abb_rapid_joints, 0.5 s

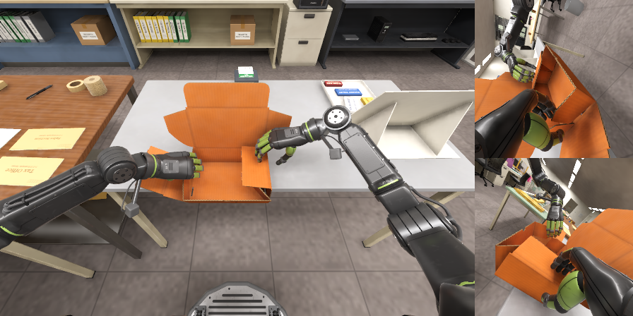R joints 43 30 -34 81 94 -78 -64, 500 -103 873, 2 31 -95, 1 95 31, 50, tips 15 14 124, 21 78 125, 4 79 125, -12 80 121, -28 82 109. L joints 39 57 -55 118 64 -43 -48, 461 157 854, 55 1 -83, -4 100 -2, 30, tips 15 -24 124, 21 -69 125, 4 -69 125, -12 -70 121, -28 -72 109. Torso joints 399. Base. Head 0 50. Camera 97 0 1364, 64 0 -77, 0 -100 0
T_ROB_R: MoveAbsJ [43.0,30.3,-34.0,81.2,94.1,-78.4,-63.7], vmax, fine, tool0;
T_ROB_R: g_MoveTo 49.5;
T_ROB_R: Set_thumb [15.2,14.2,124.0];
T_ROB_R: Set_index [21.1,78.5,125.4];
T_ROB_R: Set_middle [4.1,79.0,125.3];
T_ROB_R: Set_ring [-12.4,79.8,121.5];
T_ROB_R: Set_little [-27.8,81.8,108.9];
T_ROB_L: MoveAbsJ [39.2,57.5,-55.1,117.6,63.7,-43.3,-47.5], vmax, fine, tool0;
T_ROB_L: g_MoveTo 30.0;
T_ROB_L: Set_thumb [15.2,-24.3,124.0];
T_ROB_L: Set_index [20.9,-69.1,125.2];
T_ROB_L: Set_middle [4.3,-69.5,125.1];
T_ROB_L: Set_ring [-12.1,-70.0,121.2];
T_ROB_L: Set_little [-27.6,-71.7,109.3];
Set_torso [399.3];
Set_base [0.0,0.0,0.0];
Set_head [0.0,50.1];

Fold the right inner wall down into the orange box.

T_ROB_R: MoveAbsJ [42.9,30.1,-34.9,80.4,92.9,-78.4,-63.6], vmax, fine, tool0;
T_ROB_R: Set_thumb [15.3,14.3,124.0];
T_ROB_R: Set_index [21.0,77.4,125.4];
T_ROB_R: Set_middle [3.1,80.1,127.4];
T_ROB_R: Set_ring [-12.4,79.7,121.5];
T_ROB_L: MoveAbsJ [42.9,58.6,-55.1,118.4,76.7,-53.1,-46.1], vmax, fine, tool0;
T_ROB_L: g_MoveTo 30.1;
T_ROB_L: Set_thumb [15.2,-24.0,124.0];
T_ROB_L: Set_index [20.9,-69.8,125.2];
T_ROB_L: Set_middle [4.7,-69.5,125.0];
T_ROB_L: Set_ring [-11.8,-70.4,121.3];
T_ROB_L: Set_little [-27.1,-72.1,108.8];
Set_base [0.1,0.0,0.0];
Set_head [0.1,50.0];
